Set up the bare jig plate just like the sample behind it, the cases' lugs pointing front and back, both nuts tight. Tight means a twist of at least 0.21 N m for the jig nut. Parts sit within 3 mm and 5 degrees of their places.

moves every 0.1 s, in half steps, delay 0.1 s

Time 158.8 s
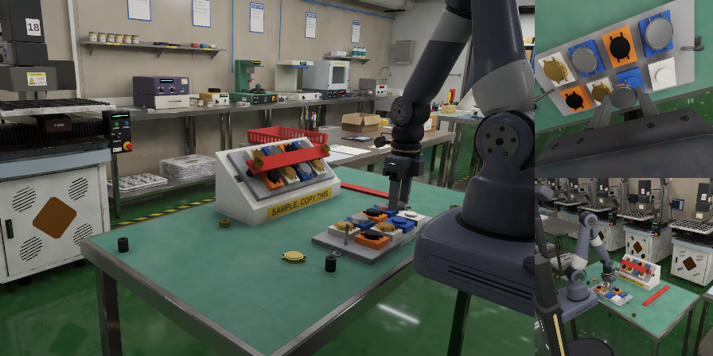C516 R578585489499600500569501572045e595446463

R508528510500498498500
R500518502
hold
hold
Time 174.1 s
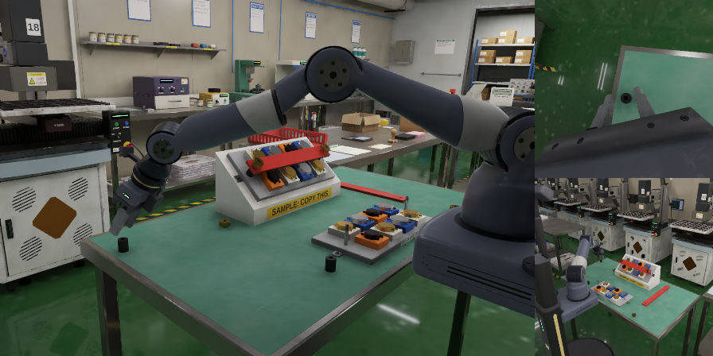C516 R418591456450585516530500595038e525505443

R502542500
R502536500
R502522500
R502504500
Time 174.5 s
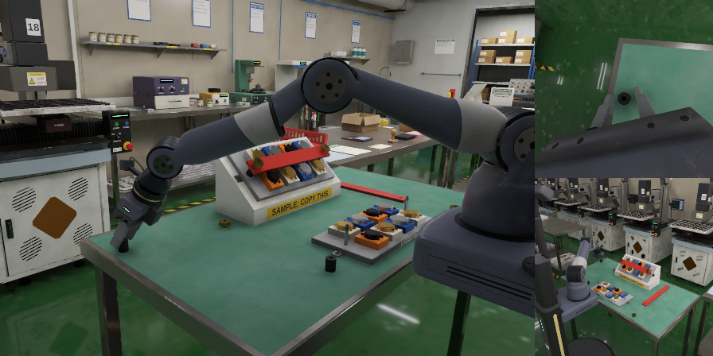C516 R418600456450585516530500595038e523511443

hold
R502498500500498500474
R502498500
hold
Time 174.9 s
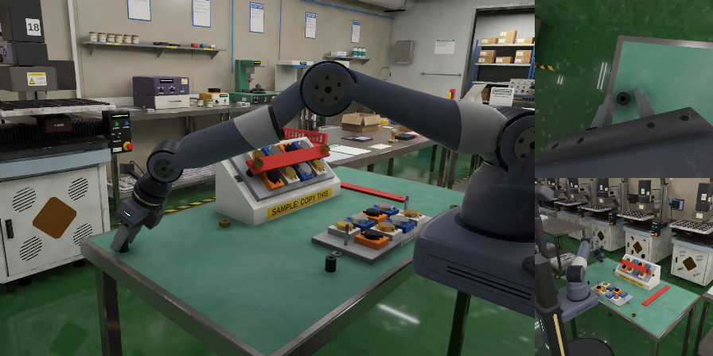C516 R418600456450585515530500596038e523511443

hold
hold
hold
hold
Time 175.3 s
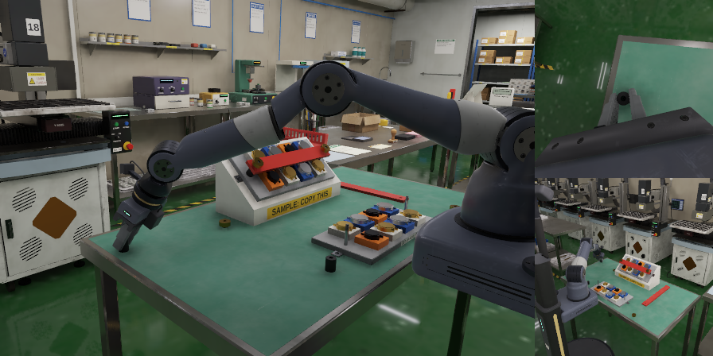C516 R418600456450585515530500596020e523511443

hold
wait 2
R504472499500498502500
R511446498500494502500
R535420500500488500500
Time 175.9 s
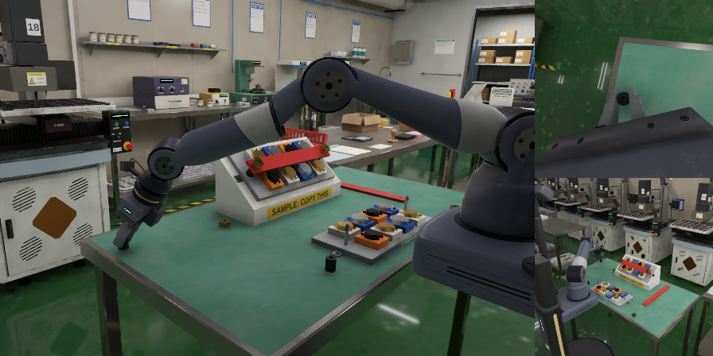C516 R418596456449585515528501596020e524509443

R563414503500482498500
R590418503500480500500
R608440503500480500500
R620456504500478500500
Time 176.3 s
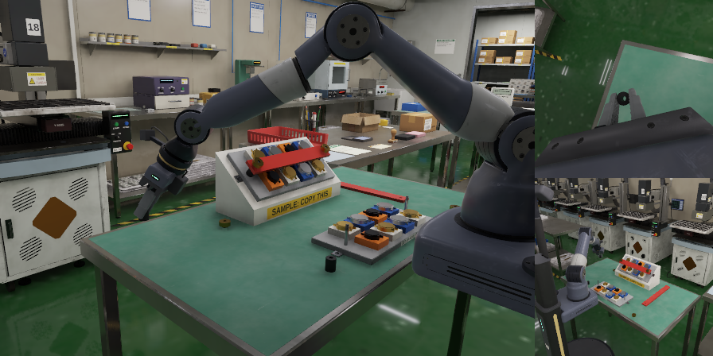C516 R432580456447585508516500599020e533487445

R624468505500478498500
R626480505499480498500
R631486504499478498500
R629492504500478500500
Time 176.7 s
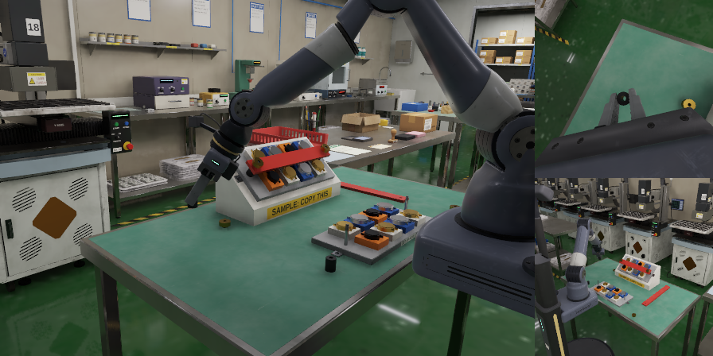C516 R459574458447585500500500600020e549466448

R629494504500478500500
R632498507500478498500
R628500508500480498500
R630502506500480500500
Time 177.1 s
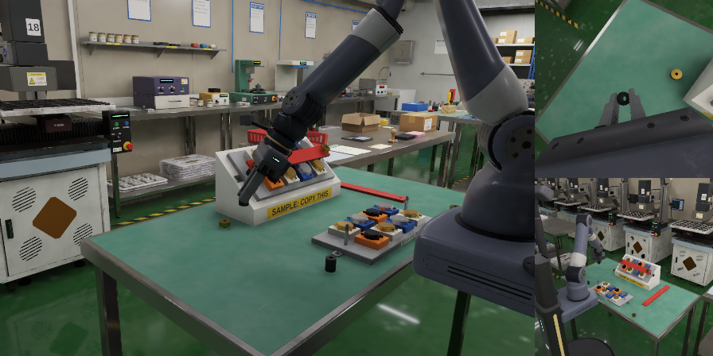C516 R490572460448585491483500598020e568453451

R629500504498478500500
R629500504498478500500
R628502506500478500500
R628504506500478498500
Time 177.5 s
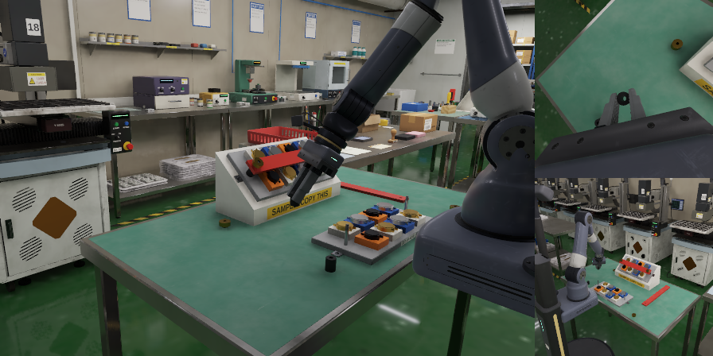C516 R514572461449585484469500595020e578448453

R626508505500478498500
R604518504500482500500
R571528503500486500500
R539534501
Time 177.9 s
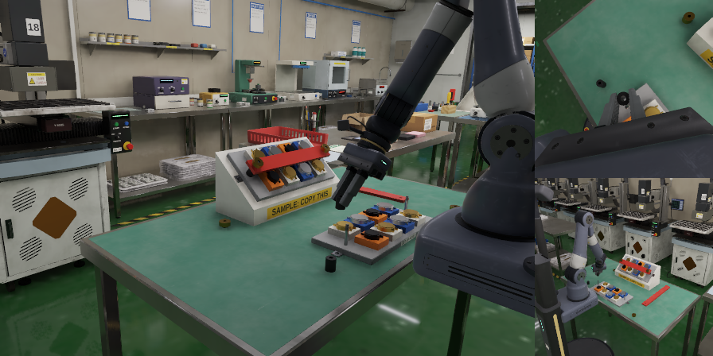C516 R538575462452584477456499590020e589445456

R514532501
R502520500
hold
R502500500
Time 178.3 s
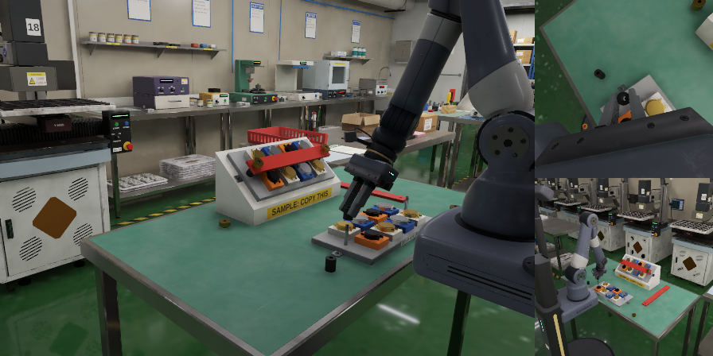C516 R541580462453585476454500589020e585448462

R502500500
hold
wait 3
R500500500
R498500500
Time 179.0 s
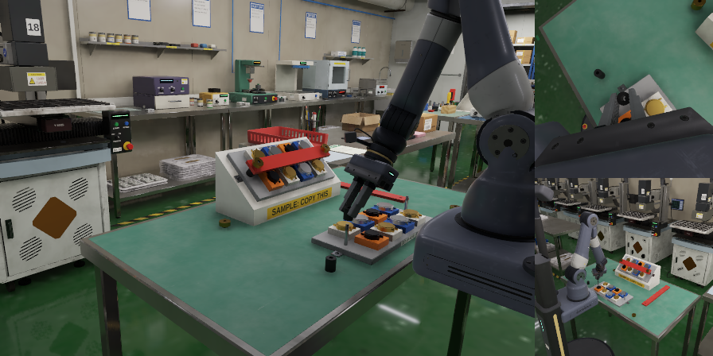C516 R541580462453585476454500589020e585448463

hold
hold
hold
R502506500
R504514501
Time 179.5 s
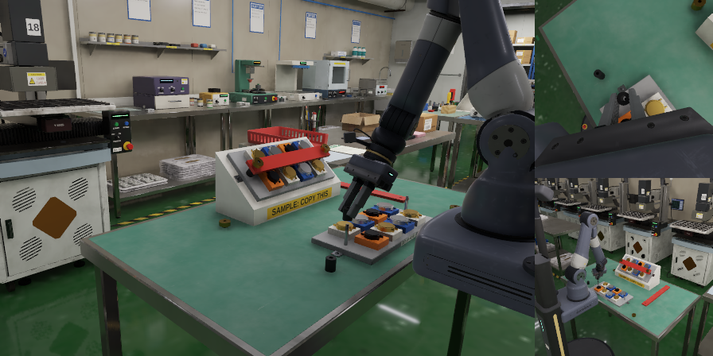C516 R541581462453585476454500589020e584448463

R501518502
R501518502
R502516500
R500516500500500500500
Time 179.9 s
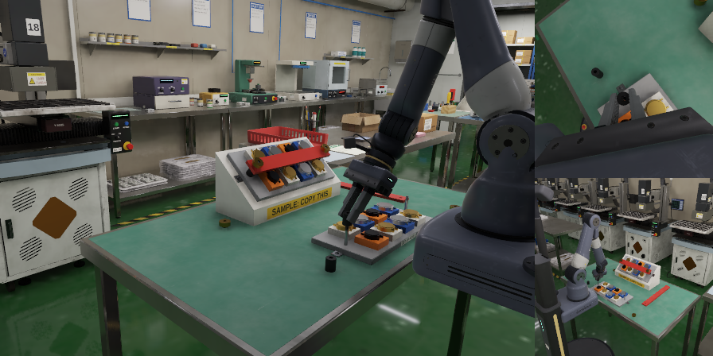C516 R541585462453585476454500589020e580452467

hold
hold
hold
R502514500
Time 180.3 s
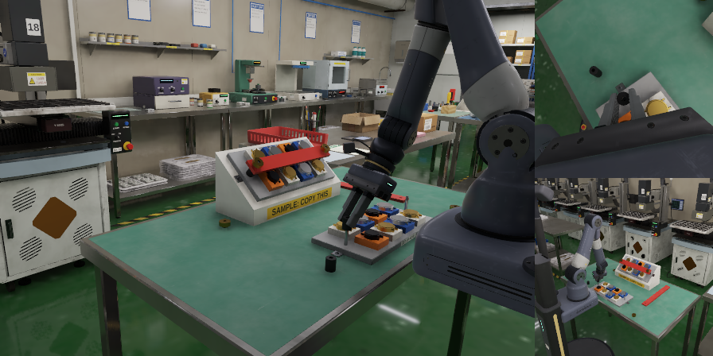C516 R541586462453585476454500589020e579453468

R502528500
R500536502
R500538502
R501530502
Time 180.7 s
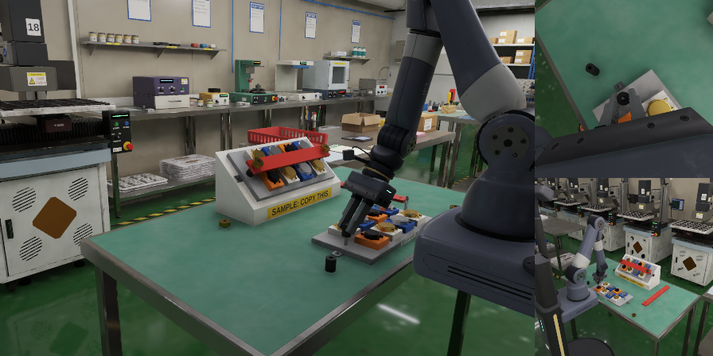C516 R541591462453585476454500589020e574457473

R501518502500498500510
R502508500500500500509
hold
hold
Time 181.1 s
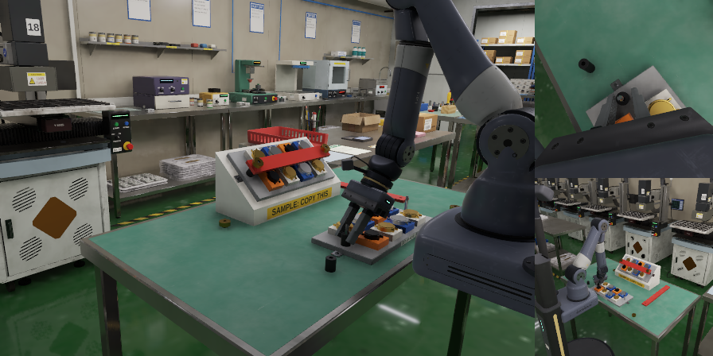C516 R541596463453585475454501589029e569462477

R500496500
R500480500
R500462498502500499500
R503446497504498493500
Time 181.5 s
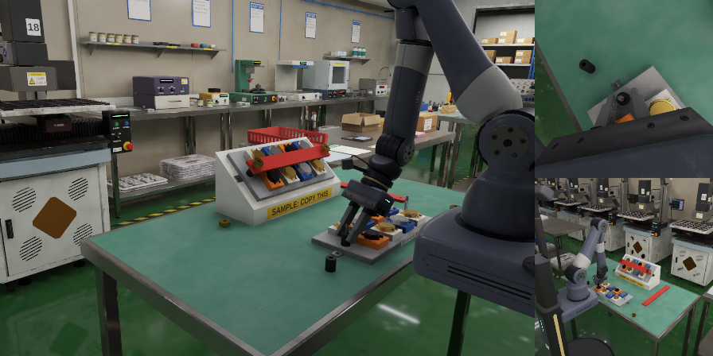C516 R541595463453585475454501589029e571460476

R501438494506498485509
R495442485509500480500
R488450472511502480500
R485456468511502480500
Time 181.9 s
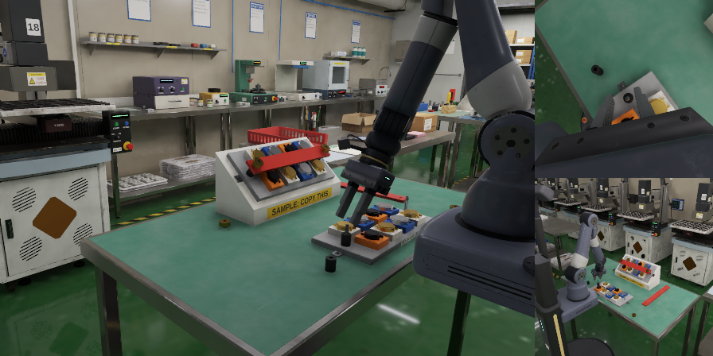C516 R540582461462590479453501588038e582448459

R481470458511500478500
R472488446512500476500
R467502439512502474500
R467522439513502472500
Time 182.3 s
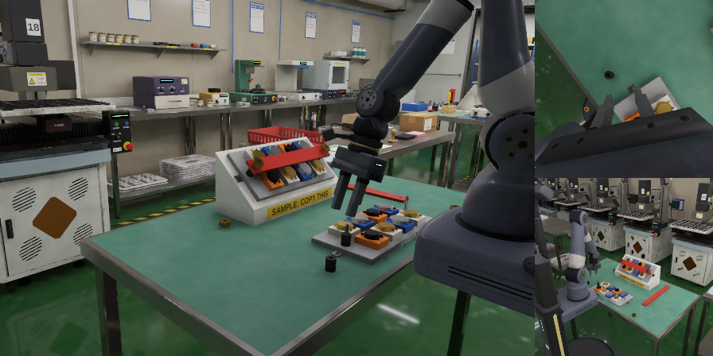C516 R535576451476596488453500588038e587444446

R474542446513502472500
R484554465512500476500
R495554486508500483500
R500544498504502491500
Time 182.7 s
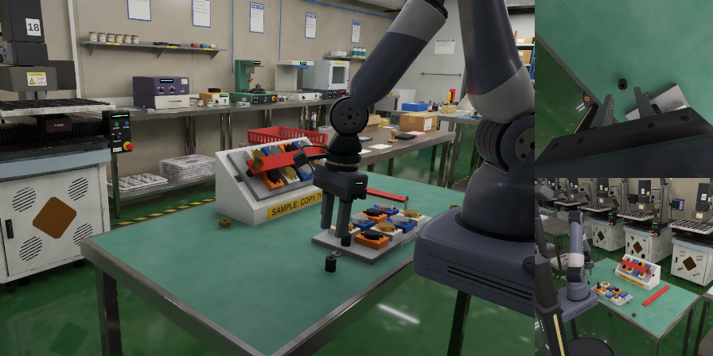C516 R529584439496600498453500588038e572450439

R504530501
R504518501500500500500
R502506500
hold
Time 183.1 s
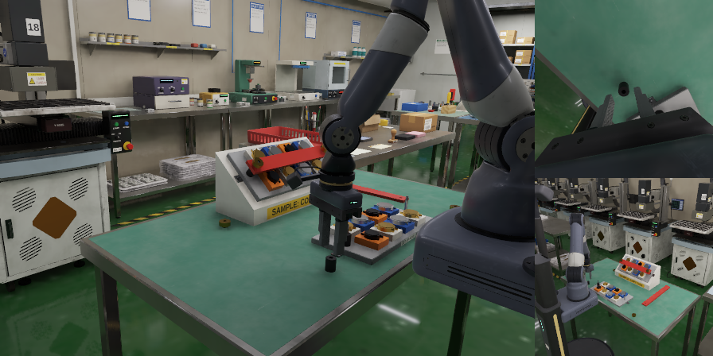C516 R529591439500600500454500589038e563454439

R502500500
hold
hold
R502518500
R502536500
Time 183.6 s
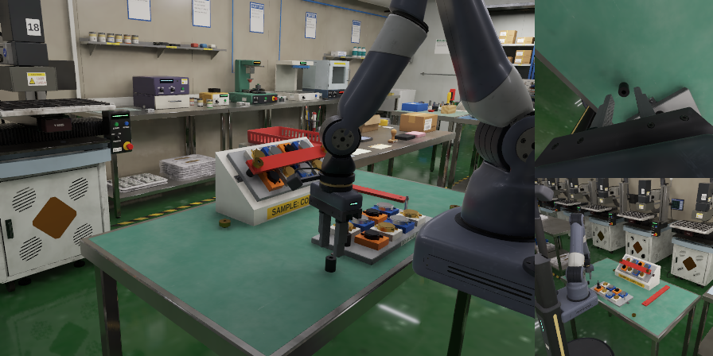C516 R529592439500600500454500589038e563455439

R500542500
R500536500
R502522500
hold
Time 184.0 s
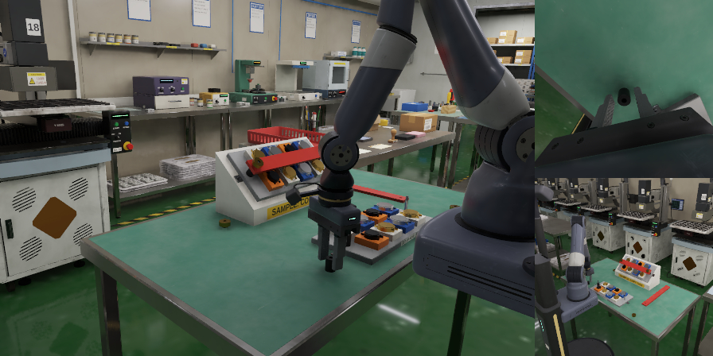C516 R529600439500600500454500589038e555460439

hold
R501498502500500500474
hold
hold
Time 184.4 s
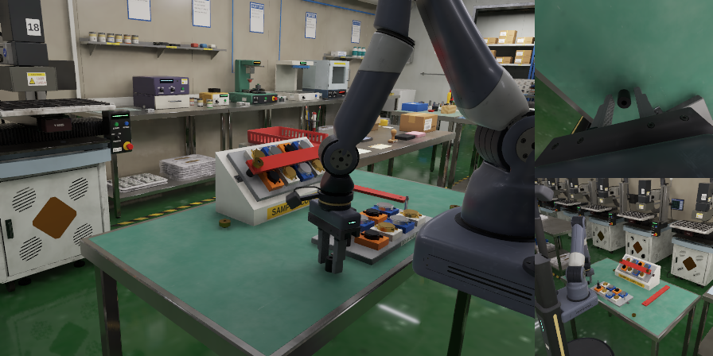C516 R529601439500600500454500589034e554461439

R502500500
hold
hold
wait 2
R504478501
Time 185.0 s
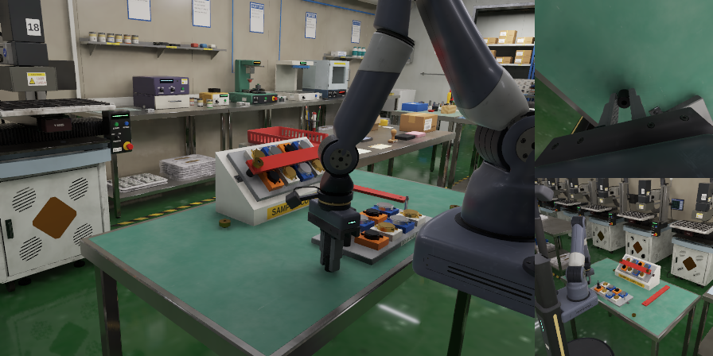C516 R529601439500600500454500589021e554461439

R507452506
R518424521
R532412538
R550420559
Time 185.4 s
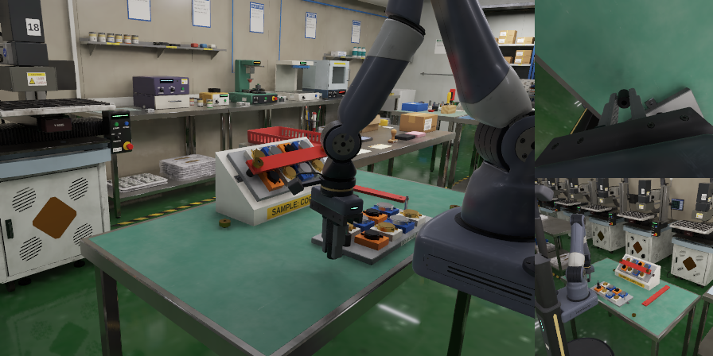C516 R531592441500600500454500589021e563454440

R562438575
R572454585
R577468590
R577480592
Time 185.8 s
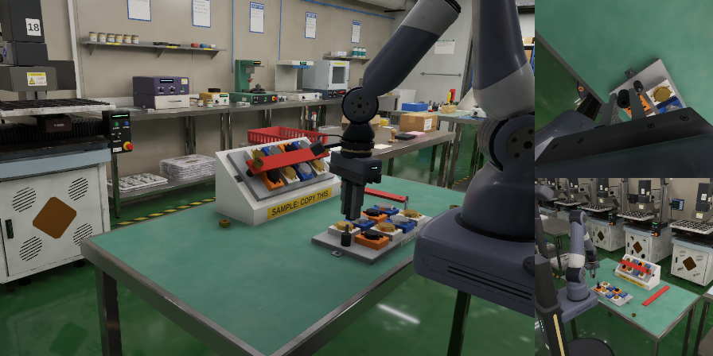C516 R543577456500600500454500589021e584445445

R576488594
R580494597
R580498595
R578500595
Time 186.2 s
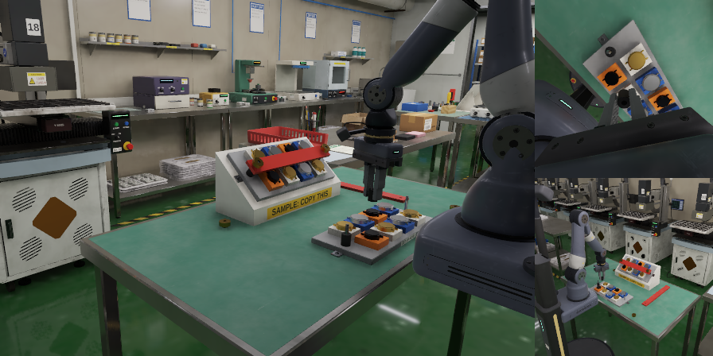C516 R559574476499600499454500589021e595443450

R578500595
R578500595
R580502597
R580504597
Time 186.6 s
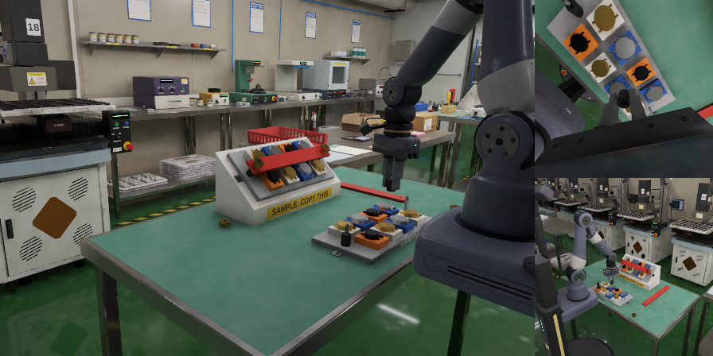C516 R576574497499600500454500589021e600443458

R575508592
R559518572
R543530551
R523532526
